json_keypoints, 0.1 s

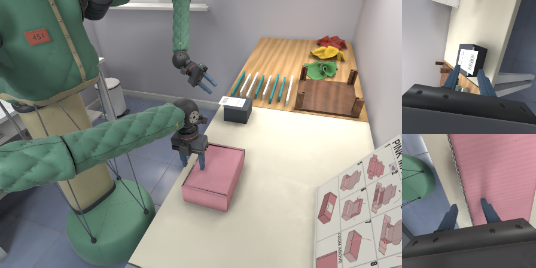R 682 68 81, 5 2 -100, 96 27 5, 54. L 469 493 126, 87 -2 -49, -48 -13 -86, 41. Base. Camera 1113 -410 699, -50 62 -61, 80 59 -6
{"right": {"points": [675.9, 65.7, 200.9, 646.7, 58.1, 79.1, 717.5, 77.7, 83.1]}, "left": {"points": [363.9, 495.3, 184.5, 454.0, 488.7, 99.8, 483.4, 496.8, 152.3]}, "base": [0.0, 0.0, 0.000]}

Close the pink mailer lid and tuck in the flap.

{"right": {"points": [686.3, 68.6, 222.8, 659.5, 61.6, 101.1, 725.4, 79.9, 104.8]}, "left": {"points": [363.9, 495.5, 183.5, 454.1, 488.7, 99.0, 483.5, 496.8, 151.6]}}
